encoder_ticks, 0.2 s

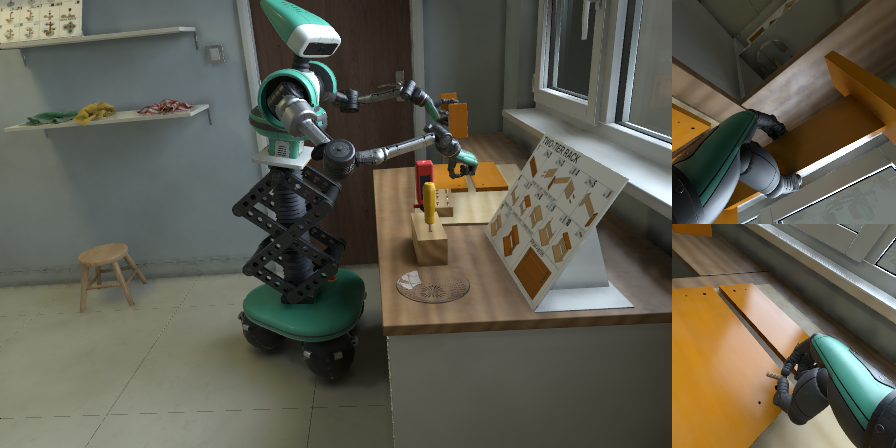R joints 55 37 -42 83 70 -57 -1, 621 -135 789, -8 28 -96, 87 49 7, 0, tips 18 36 106, 19 54 108, 7 44 67, -10 41 60, -22 40 55. L joints 48 63 -37 114 30 -65 -128, 635 338 944, 99 15 1, -1 -1 100, 54, tips 15 -12 125, 24 -81 126, 7 -81 126, -10 -43 56, -22 -42 51. Torso joints 187. Base. Camera 501 -1820 1291, -18 92 -36, 98 16 -9
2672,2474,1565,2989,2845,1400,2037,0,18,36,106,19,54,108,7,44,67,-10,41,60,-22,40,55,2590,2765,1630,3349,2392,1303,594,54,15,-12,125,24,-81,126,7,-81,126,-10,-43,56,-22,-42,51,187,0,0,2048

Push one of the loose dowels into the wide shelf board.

2674,2490,1541,3041,2772,1417,2031,0,18,38,105,19,52,107,7,44,67,-10,41,60,-22,40,55,2591,2765,1630,3350,2393,1301,594,39,17,-41,119,23,-63,122,6,-64,121,-11,-42,56,-22,-42,51,187,0,0,2048
